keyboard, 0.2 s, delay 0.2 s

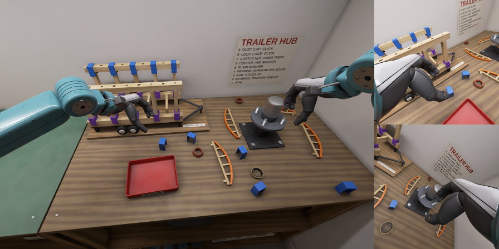R 304 319 357, 0 100 0, 6 0 100, 50, tips 15 14 124, 21 79 126, 4 79 125. L -133 390 396, 46 88 -5, -8 -2 -100, 58, tips 15 -10 124, 21 -83 126, 5 -83 125. Base. Head 3 46. Camera 560, 0 72 70, 100 0 0

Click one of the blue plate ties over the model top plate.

L> d4 f35 w4 e1 l2
